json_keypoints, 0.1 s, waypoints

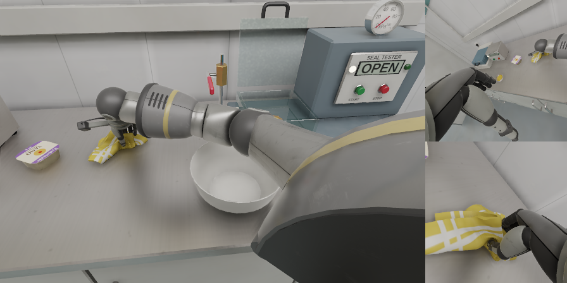R 786 -348 21, 0 0 -100, 84 -55 0, 12, tips 15 37 102, 17 69 108, 4 54 108, -10 61 102, -23 62 92. L 428 -57 452, 0 0 -100, -100 0 0, 81, tips 13 10 103, 18 -89 104, 3 -90 105, -11 -90 102, -24 -88 86. Camera 256 -70 441, 47 -64 -61, -81 -59 0
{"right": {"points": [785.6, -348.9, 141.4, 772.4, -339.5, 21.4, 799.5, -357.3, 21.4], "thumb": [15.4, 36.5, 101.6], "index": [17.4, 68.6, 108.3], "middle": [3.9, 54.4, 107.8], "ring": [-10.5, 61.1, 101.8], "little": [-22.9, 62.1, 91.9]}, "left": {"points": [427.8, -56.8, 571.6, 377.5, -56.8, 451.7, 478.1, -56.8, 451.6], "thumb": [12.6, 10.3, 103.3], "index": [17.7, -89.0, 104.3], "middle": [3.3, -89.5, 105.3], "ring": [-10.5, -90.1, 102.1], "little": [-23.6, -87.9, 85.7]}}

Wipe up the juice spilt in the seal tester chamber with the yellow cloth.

{"right": {"points": [786.2, -348.6, 140.7, 777.7, -342.9, 20.7, 794.3, -354.1, 20.7], "thumb": [16.4, 57.8, 89.4], "index": [17.1, 66.1, 108.4], "middle": [4.2, 37.2, 100.7], "ring": [-10.4, 61.2, 101.8], "little": [-23.0, 62.0, 91.9]}, "left": {"points": [427.9, -56.8, 571.6, 377.6, -56.8, 451.6, 478.2, -56.8, 451.6]}}
